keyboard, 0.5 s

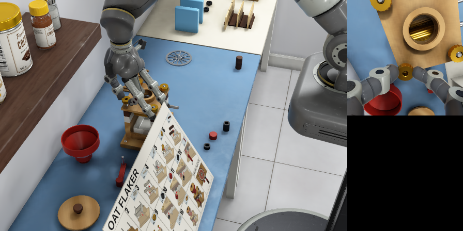R -148 919 1094, 0 100 0, 80 0 -60, 19, tips 0 -21 175, 30 126 156, 0 20 177, -30 125 156. Base. Camera 1098, 0 67 74, 100 1 0

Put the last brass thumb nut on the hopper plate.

> f9 x15
